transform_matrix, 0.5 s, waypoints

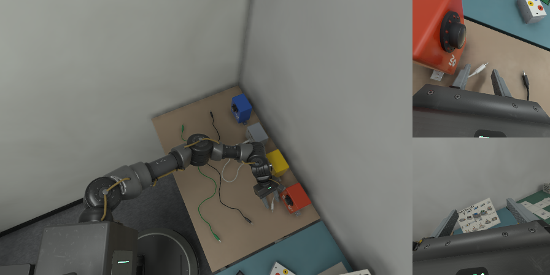R 473 -446 508, 99 13 -7, 12 -98 -13, 110. L 676 277 41, 28 -57 -77, -90 -44 0, 48. Base. Camera 396 77 1200, 0 43 -90, 100 -7 -3
right matrix: 0.086 0.118 0.989 0.473 -0.124 -0.984 0.129 -0.446 0.989 -0.134 -0.070 0.508; gripper: 0.110
left matrix: 0.345 -0.896 0.280 0.676 -0.690 -0.444 -0.572 0.277 0.637 0.005 -0.771 0.041; gripper: 0.048
base: 0.000 0.000 0.000

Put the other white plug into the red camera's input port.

right matrix: 0.086 0.119 0.989 0.473 -0.124 -0.984 0.129 -0.446 0.989 -0.133 -0.070 0.508
left matrix: 0.357 -0.887 0.293 0.685 -0.689 -0.462 -0.559 0.266 0.631 -0.002 -0.776 0.016
